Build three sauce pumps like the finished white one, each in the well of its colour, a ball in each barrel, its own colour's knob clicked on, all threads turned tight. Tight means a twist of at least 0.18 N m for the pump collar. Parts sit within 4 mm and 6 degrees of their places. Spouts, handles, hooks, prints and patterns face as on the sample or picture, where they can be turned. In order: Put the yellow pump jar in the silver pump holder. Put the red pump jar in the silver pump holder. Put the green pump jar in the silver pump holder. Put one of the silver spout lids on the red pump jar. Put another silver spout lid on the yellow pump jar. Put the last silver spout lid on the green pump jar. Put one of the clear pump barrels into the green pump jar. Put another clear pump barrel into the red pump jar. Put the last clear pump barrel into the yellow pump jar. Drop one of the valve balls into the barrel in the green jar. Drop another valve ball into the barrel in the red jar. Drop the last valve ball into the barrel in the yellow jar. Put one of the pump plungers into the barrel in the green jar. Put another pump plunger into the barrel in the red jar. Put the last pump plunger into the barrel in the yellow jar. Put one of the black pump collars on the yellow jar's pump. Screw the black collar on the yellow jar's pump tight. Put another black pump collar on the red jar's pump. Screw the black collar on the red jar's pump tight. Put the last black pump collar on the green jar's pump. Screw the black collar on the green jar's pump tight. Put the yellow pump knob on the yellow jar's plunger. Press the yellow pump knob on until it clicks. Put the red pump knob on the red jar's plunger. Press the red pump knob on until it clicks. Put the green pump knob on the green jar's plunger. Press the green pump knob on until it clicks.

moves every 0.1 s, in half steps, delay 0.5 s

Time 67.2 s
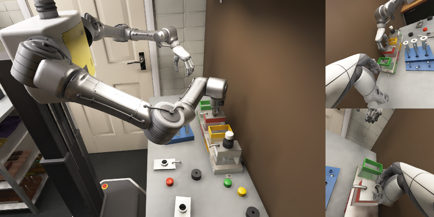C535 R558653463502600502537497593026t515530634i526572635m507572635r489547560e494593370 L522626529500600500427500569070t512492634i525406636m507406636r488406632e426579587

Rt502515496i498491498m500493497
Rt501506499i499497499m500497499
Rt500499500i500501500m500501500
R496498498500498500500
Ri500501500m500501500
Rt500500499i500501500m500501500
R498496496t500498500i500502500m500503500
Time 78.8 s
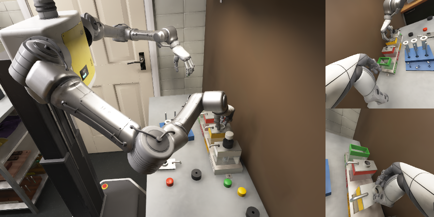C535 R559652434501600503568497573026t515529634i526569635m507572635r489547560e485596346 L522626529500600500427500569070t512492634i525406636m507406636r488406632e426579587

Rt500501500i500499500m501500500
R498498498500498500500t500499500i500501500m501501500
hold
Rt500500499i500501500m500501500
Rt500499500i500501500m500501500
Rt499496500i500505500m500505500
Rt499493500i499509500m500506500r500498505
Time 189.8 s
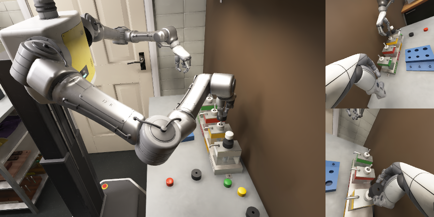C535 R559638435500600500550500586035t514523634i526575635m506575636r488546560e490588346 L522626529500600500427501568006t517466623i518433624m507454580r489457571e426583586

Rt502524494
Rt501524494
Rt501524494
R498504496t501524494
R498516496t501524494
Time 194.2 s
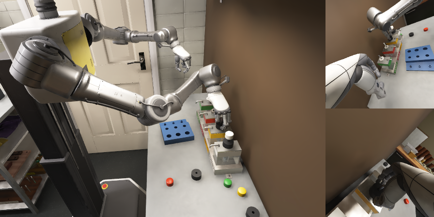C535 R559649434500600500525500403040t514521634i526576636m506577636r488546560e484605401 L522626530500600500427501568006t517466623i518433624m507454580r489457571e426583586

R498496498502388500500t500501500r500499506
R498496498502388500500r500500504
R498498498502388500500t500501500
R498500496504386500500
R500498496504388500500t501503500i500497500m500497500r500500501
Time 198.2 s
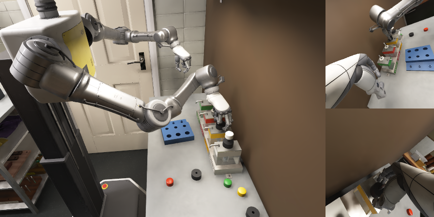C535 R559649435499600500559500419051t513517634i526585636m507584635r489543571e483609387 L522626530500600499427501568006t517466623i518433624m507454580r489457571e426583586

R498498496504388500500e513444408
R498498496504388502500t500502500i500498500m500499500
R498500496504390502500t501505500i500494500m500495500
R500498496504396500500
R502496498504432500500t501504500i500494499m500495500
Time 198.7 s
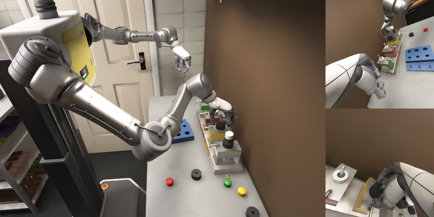C535 R559649434500600498600500505051t513517634i526585636m507584635r489543571e484604357 L522626529500600499427501568006t517466623i518433624m507454580r489457571e426583586

R502494498504470500500t501504500i500494500m500495500
R498496498t500499500i500495500
R498496496502502500500t500501500i499500500m500501500
R496498496500534500500t501509499i499497499m500497499r500500499
R496498494500572500500t502519496i499494498m500493498r500500497
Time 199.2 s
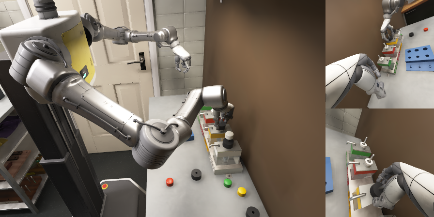C535 R559650434500600498555501584042t514521634i526579636m507580635r489543571e491585345 L522626529500600500427501568006t517466623i518433624m507454580r489457571e426583586

R494498496500594500500t502523494i499489497m500489496
R494498498500598498500t501521494r500500497
R496498502500596498500t501521495i498487497m499487496r500500497
R498498502500598498500t501521495r500500497
R498498502498598498500t501521495r500500497e495542592
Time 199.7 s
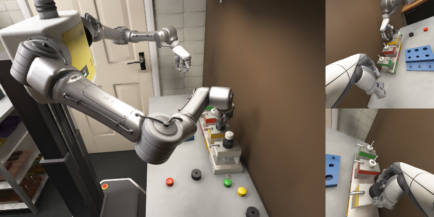C535 R559649434499600499562501579038t514523634i526577635m507578635r489543570e488590345 L522626529500600500427501568006t517466623i518433624m507454580r489457571e426583586

R498498500498596500500t501522495m500489497r500501497
R498498500498596500500t501522495r500501497
R496498500498598500500t501522495
R496498502496598498500t501522494r500501498e506498618
R498498502496596500500t501518496i499491498m500491497
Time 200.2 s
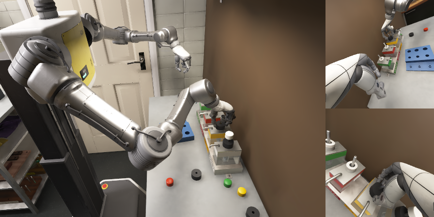C535 R558649434499600501600501505036t514524634i526576635m506576635r489543565e483606360 L522626530500600500427501568006t517466623i518433624m507454580r489457571e426583586

R500500500498596500500t500507499i500496499m500496499r500501500
R500500498498592500500t500499500i500501500m500501500r500499501
R496500498498564500500
R496500498498524500500i500501500m500501500
R498496496498468498500t500499500i500501500e501510464
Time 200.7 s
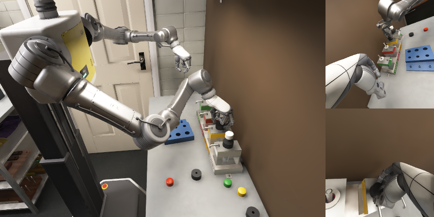C535 R558650434500600501570501429036t514524634i526576635m506576635r489545561e483609387 L522626529500600500427501568006t517466623i518433624m507454580r489457571e426583586

R498494496500418498500t500498500i500503500m500502500
R496494494500394500500t499494500i499506500m500506500r500500502
R494494494500388500500r500499505e498512372
R496494498500388500500t500497500r500499506
R498496498502386500500i500501500r500500506
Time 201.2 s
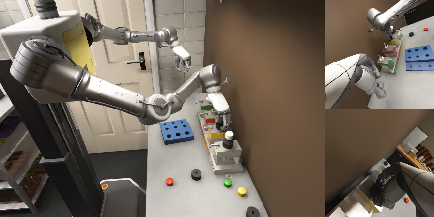C535 R559650435499600500527500404040t514522634i526578635m506578635r489544562e484605400 L522626530500600500427501568006t517466623i518433624m507454580r489457571e426583586

R498496498502386502500t500501500e504470382
R498496498502388500500r500500503
R498496498504388500500
R498500496504388502500t500502500i500499500m500499500r500500501
R500498496504390500500t501505500i500495500m500495500e536412445
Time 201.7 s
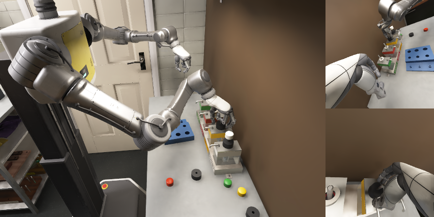C535 R559649434500600499593500464051t513517634i525584635m506584635r489543568e483608368 L522626529501600500427501568006t517466623i518433624m507454580r489457571e426583586

R500498498504394500500
R502496496504428500500t501505500i500495500m500495500
R502494498504468500500t501504500i500501500m501500500
R498496498502492500500t501504500
Rt500505499i500497499m500497499r500500499
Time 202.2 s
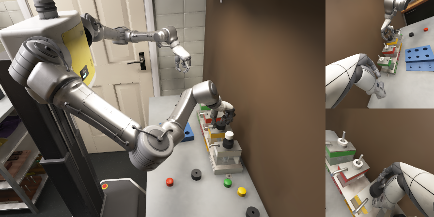C535 R558650434499600498581502558049t513518634i525583635m506584635r489543571e487593347 L522626529501600500427501568006t517466623i518433624m507454580r489457571e426583586

R496496496500530500500t501513497i499491499m499492498r500500497
R496498496500568500500t502521495i499487498m499488497
R494498498500592500500t501521494i499489498r500500497
R496496498500598498500t502522494i499488498m500489497r500500497
R496498500500598498500t502522494r500500497
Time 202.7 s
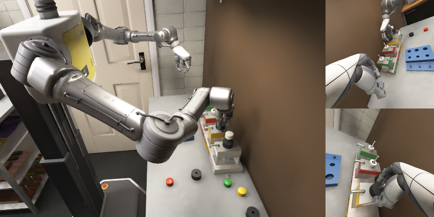C535 R559650434500600499550500587041t514524634i525581635m507580635r489543571e492584345 L522626529500600500427501568006t517466623i518433624m507454580r489457571e426583586

R496498500500596498500t501522494r500500497
R498498502500596498500t501522494r500501497
R498498502498598500500t501522494r500501497
R498498502498598500500t501522494r500501497e505520608
R496498502498596500500t501522494
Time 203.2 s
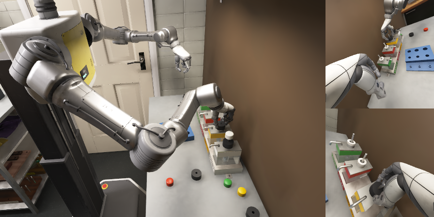C535 R558650434499600500592501540036t515526634i526578635m507578635r489543567e484600351 L522626529500600500427501568006t517466623i518433624m507454580r489457571e426583586

R498498500498596500500t501522494r500501498
R498498500498596500500t501519495i499490498m500491497
R498500500496598500500t500508498i499496499m500496499r500501500
R500500498496594500500t500499500i500501500m500501500r500499501e514458618
R498500498498566500500
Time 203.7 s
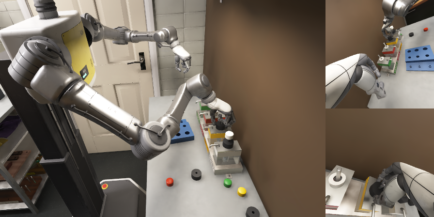C535 R558650434499600501591501458036t514525634i526578636m507577635r489545562e483609375 L522626529500600500427501568006t517466623i518433624m507454580r489457571e426583586

R498498498498530500500i500501500m500501500
Rt500501500i500501500m500501500
R496498496t500499500i500503500m500502500
Rt499495500i500506500m500506500r500500502
Rt499494500i500505500m500505500r500499505
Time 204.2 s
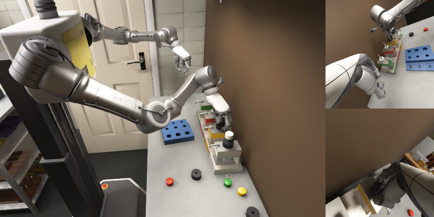C535 R559650434500600500531501405039t514523634i526578635m507578635r489545561e484604401 L522626530500600500427501568006t517466623i518433624m507454580r489457571e426583586

Rm500503500r500499506
R498496498502484500500t500499500r500499506
R498496498502444500500r500500504
R498496494500408500500r500500503e495528396
R496494494500390500500
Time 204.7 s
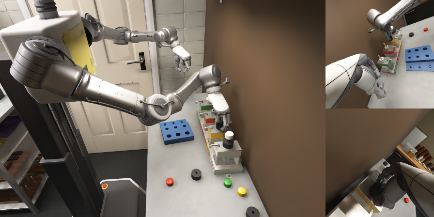C535 R559650434500600500524500403047t514520634i526583636m507583635r489544563e484604402 L522626529500600500427501568006t517466623i518433624m507454580r489457571e426583586

R496494496500388500500i500499500
R496496498502388500500e502492374
R498496498502388500500
R498496498502388500500
R498498498502388502500e507452398
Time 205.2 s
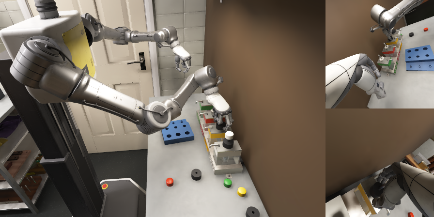C535 R559650434500600500564500423051t513517634i526585636m507585635r489543571e483609384 L522626530500600499427501568006t517466623i518433624m507454580r489457571e426583586

R498498496504388502500
R498498496504388502500t500503500i500497500m500497500
R498500498504388500500t501505500i500495500m500495500
R500498498504404500500i500495500m500495500
R502494498504446500500t501504500i500495500m500495500
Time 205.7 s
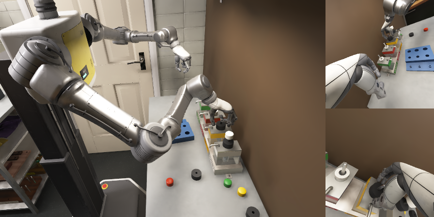C535 R559649434500600498599500511051t513517634i526584636m507585635r489543571e484603355 L522626529500600499427501568006t517466623i518433624m507454580r489457571e426583586

R500494498504480500500t501504500i500494500m500495500
Rt500501500i500494500m500495500
R498496496502514500500t500503499i499498499m500499499
R496498494500550502500t501513497i499495498m500496498r500501498
R494498496500582500500t502522495i498492498m500493497r500500497
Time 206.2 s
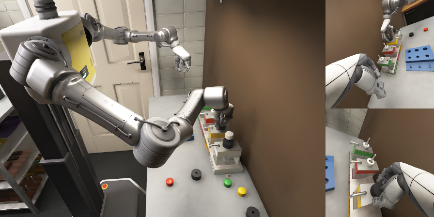C535 R559650434500600499552501585042t514522634i526579636m507580635r489543571e491585345 L522626529500600500427501568006t517466623i518433624m507454580r489457571e426583586

R494498498500596498500t502523495i499489498m499490497r500500497
R496498500500596498500t502522495i498487498m499489497r500500497
R498498500500596500500t501521495i498487497r500500497e486558570
R498498502498598500500t501521495r500500497
R498500502498598498500t501521495r500501497
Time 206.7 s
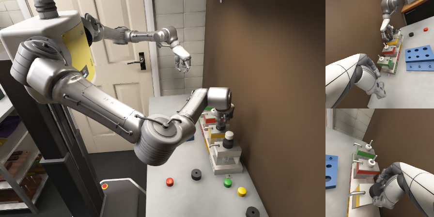C535 R558650434499600499567501574037t514524634i526577635m507577635r489544570e488592345 L522626529500600500427501568006t517466623i518433624m507454580r489457571e426583586

R496500502498596498500t501522494i499487497r500501497e501528602
R496498500498596500500t501522494r500501497
R496498500498596500500t501522494
R498498500498596500500t501522494r500501498
R498498500496596500500t500513497i499492498m500494498r500501499e508480620
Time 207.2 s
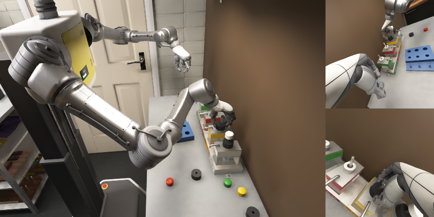C535 R558650434499600501600501498036t514525634i525577636m506576635r489544565e483607362 L522626530500600500427501568006t517466623i518433624m507454580r489457571e426583586

R498500500496596500500t500502500i500499500m500499500r500500501
R498500498498582500500t500499500i500501500m500501500
R496498498498548500500r500499501
Ri500501500m500501500
Rt500499500i500501500m500501500
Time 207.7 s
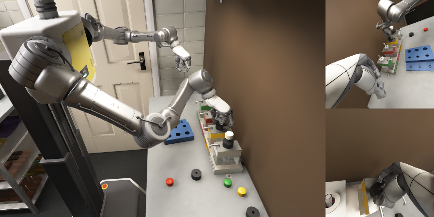C535 R558650434500600501565501424036t514524634i526576636m506576635r489545561e483608389 L522626529500600500427501568006t517466623i518433624m507454580r489457571e426583586

R498498498t499496500i500504500m500504500
Rt499494500i499506500m500506500r500499504
Rr500499506
Rt500498500r500499506
R496498498500484500500r500500505
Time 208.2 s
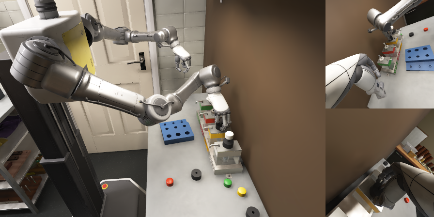C535 R559650434500600500524500403040t514522634i527578636m506578635r489545562e484604402 L522626530500600500427501568006t517466623i518433624m507454580r489457571e426583586

R498496496502446500500t500501500e500520440
R498494494502412500500r500500502
R496494494500396500500e500518380
R496494496500392500500
R496496498502392500500
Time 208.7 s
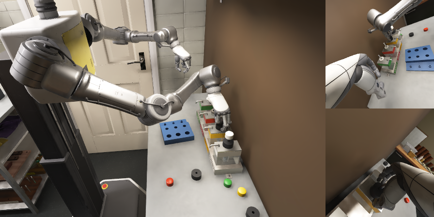C535 R559650435500600500525500403051t513517634i526584636m506584635r489543568e484604401 L522626530500600500427501568006t517466623i518433624m507454580r489457571e426583586

R498496498502394500500e502482384
R498496498502394500500
R498496498502392502500
R498498496502392502500e513444412
R498500496504394500500t500503500i500497500m501497500
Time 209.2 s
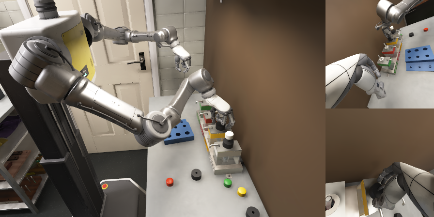C535 R559649434500600499587500450051t513517634i526584636m506584635r489543571e483608373 L522626529501600500427501568006t517466623i518433624m507454580r489457571e426583586

R500500496504394500500t501505500i500494500m501495500
R500500498504408500500m500495500
R502494498504448500500t501504500i500494500m500495500
R500494498504482500500t501504500i500494500m500495500
R498496498502496502500t500499500i500499500m500495500
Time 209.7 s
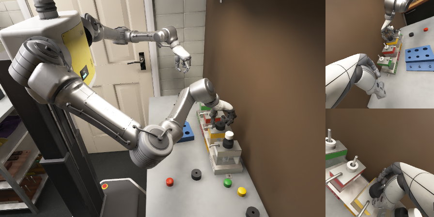C535 R558650434500600498591501541051t513517634i526584636m506584635r489543571e486597349 L522626529500600500427501568006t517466623i518433624m507454580r489457571e426583586

R496496496502508500500t500501500i500498500m500499500
R496498496500536500500t501514497i499492498m500495498r500500499
R496500496500560500500t503529492i498485496m499489495r500500497
R496498498500570500500t504535489i498481495m499484494
R496498500500572500500t504537487i497479494m499483494r500500497
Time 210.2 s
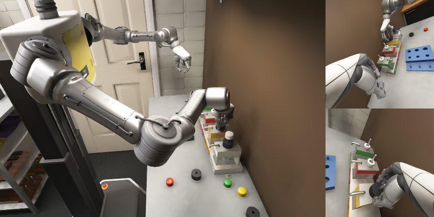C535 R559650434500600500558500581039t514522634i526577636m507577636r489543571e490587345 L522626530500600500427501568006t517466623i518433624m507454580r489457571e426583586

R496498500500570498500t504540485i497477493m500482493r500500497e487544546
R496498500500570498500t504540485r500500497
R498498500498570500500t504539485r500500497
R496500502498572500500t504539485r500501497
R496500502498570500500t504539485r500501497
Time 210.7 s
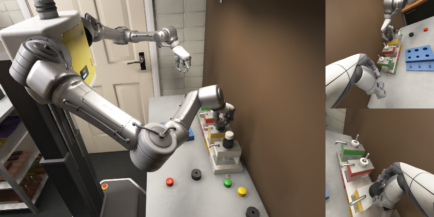C535 R558650434499600500586501552035t514524634i526576636m506575635r489543568e485598349 L522626529500600500427501568006t517466623i518433624m507454580r489457571e426583586

R498500500498570498500t504539485e504518576
R500500500498570500500t504539485r500501498
R500500500498560500500t504539485
R498500500500534500500t504539485r500501499
Rt504539485r500502499
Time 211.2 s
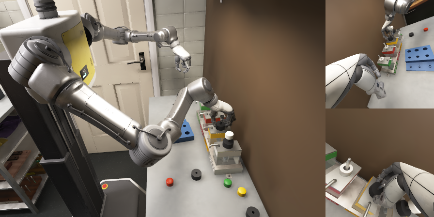C535 R558650434499600500600501492035t514525634i527576636m507575635r489544563e483607363 L522626529500600500427501568006t517466623i518433624m507454580r489457571e426583586

R498500498500502500500t504539485
Rt504539485
Rt504539485
R498500500498506500500t504539485
R498500500500522500500t504539485
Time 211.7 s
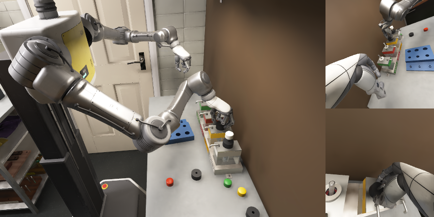C535 R559650434500600501586501449035t514525634i527576636m507575635r489545561e483609376 L522626530500600500427501568006t517466623i518433624m507454580r489457571e426583586

R498500500500536500500t504539485
R498500500500542500500t504539485
R498500498500536500500t504539485e507490544
R498498498500520500500t504539485
Rt504539485
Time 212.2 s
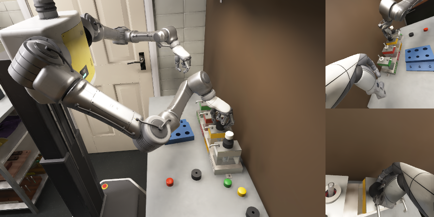C535 R559650434500600500584500446035t514525634i527576636m507575635r489547560e483609378 L522626529500600500427501568006t517466623i518433624m507454580r489457571e426583586

Rt504539485i496476492
Rt504539485
R498500498500508500500t504539485
R498500498500522500500t504540485
R498498498500536500500t504540485
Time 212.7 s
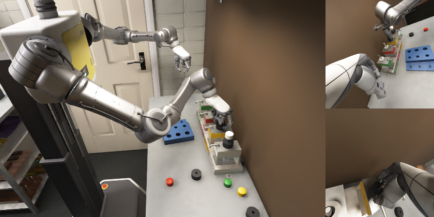C535 R559650434500600500567501426035t514525634i527576636m507575635r489547560e483609386 L522626530500600500427501568006t517466623i518433624m507454580r489457571e426583586

R498498500500542500500t504540484
R498500500498536500500t504540484
R498498498498520500500t504540484
R498498498500508498500t504540484
Rt504540484
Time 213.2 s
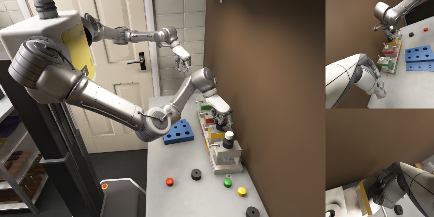C535 R559650434499600500560501420035t514525634i526576636m507575635r489547560e483608390 L522626529501600500427501568006t517466623i518433624m507454580r489457571e426583586

Rt504540484
Rt502525493i498486496m499489496
Rt500504499i500498499m500498499
Rt500499500i500501500m500501500
R500498498500500500500
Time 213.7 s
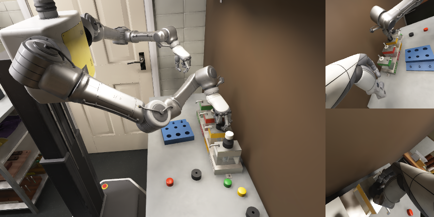C535 R558650434500600500543500410035t514525634i526576636m508575635r489547560e483607396 L522626529500600500427501568006t517466623i518433624m507454580r489457571e426583586

Ri499501500
Rt500501500m500501500
Rt500498500i500504500m500504500
Rt499494500i500507500m500509500r500498504
Rt499493499m500509500r500499505
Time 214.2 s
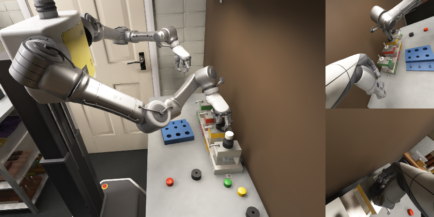C535 R559650434500600500543500410039t514522634i527578636m508576635r489547560e484607396 L522626529500600500427501568006t517466623i518433624m507454580r489457571e426583586

Rt499496500i499503500m499504500r500499506
R496490498t500499500r500499506
R496464496i500501500m499500500r500499505
R500438496500496500500r500498504e497498518
R500432488500492500500e475518545
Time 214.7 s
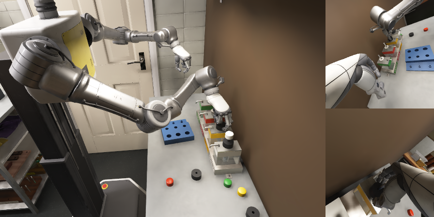C535 R559650434500600500543500410052t513517634i526584635m508585635r489545563e484607396 L522626530500600500427501568006t517466623i518433624m507454580r489457571e426583586

R499440478500492500500e464524553
R499444466498490500500e473518537
R502448448498488500500e486512506
R504458426498486500500e497514472
R509474402500486500500e502514438
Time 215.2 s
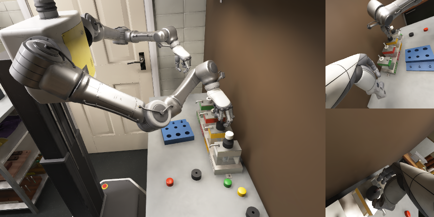C535 R559640434500600501546501411054t513515634i526586635m506586635r489543571e482608399 L522626529500600500427501568006t517466623i518433624m507454580r489457571e426583586

R511490392500484500500e500518420
R511504388500484500500e495518416
R509514390498484500500e489520418
R511522392498482498500e483518417
R511530394500482498500e478516419
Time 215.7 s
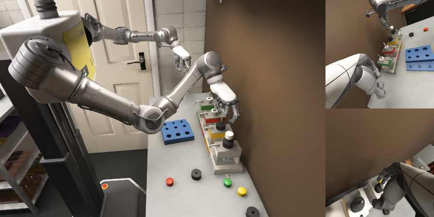C535 R560629419499600501555501416054t513515634i526586635m506586635r489543571e478613396 L522626530500600499427501568006t517466623i518433624m507454580r489457571e426583586

R509534394500484500500e474516433
R509538394500484500500
R509542398500484498500
R509546400500484498500
R509554404500482498500
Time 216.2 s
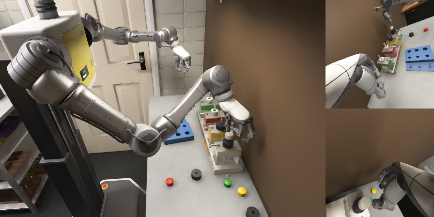C535 R564633391500600500567500426054t513515634i526586635m506586635r489543571e474618374 L522626530501600500427501568006t517466623i518433624m507454580r489457571e426583586

R509562406500482500500
R509570416500484500500
R506578424500484498500
R504588440500484498500
R501592454500484498500e483502475
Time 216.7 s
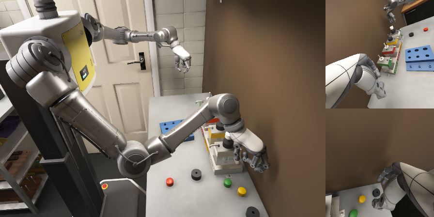C535 R567645366499600500578500437054t513515634i526586635m506586635r489543571e466621358 L522626529501600500427501568006t517466623i518433624m507454580r489457571e426583586

R501582474500486498500
R498562486502490498500
R498532498
hold
R498500502
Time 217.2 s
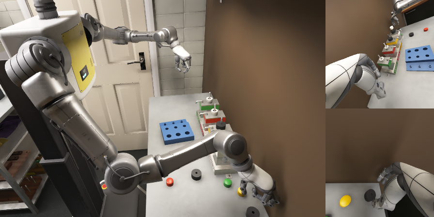C535 R569666348499600500586501449054t513515634i526586635m506586635r489543571e460622348 L522626529501600500427501568006t517466623i518433624m507454580r489457571e426583586

hold
R498504498
R498516498
R498528498t500503500i500497500m500498500
R498530500t501505500i500495500m500495500
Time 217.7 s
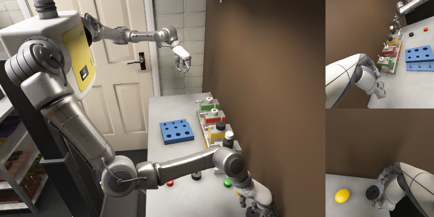C535 R569674347500600500588500453054t513515634i526586635m506586635r489543571e459623347 L522626529500600500427501568006t517466623i518433624m507454580r489457571e426583586

R498524498i500495500
R498514498t501504500i500495500m500496500
Rt501504500i500495500m500496500
Ri500495500m500496500
Rt501503500i500494500m500496500
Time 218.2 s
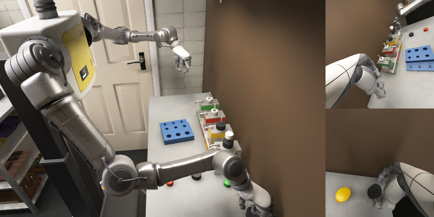C535 R569679346499600500588501453050t513518634i526583636m506584635r489543571e459623349 L522626529500600500427501568006t517466623i518433624m507454580r489457571e426583586

Rt500499500i499500500m500496500
Rm501496500
R498490500m501499500
R498462500500494500500t501507499i500495499
R498432504500486500500t501511499i500493499m500498499r500500497
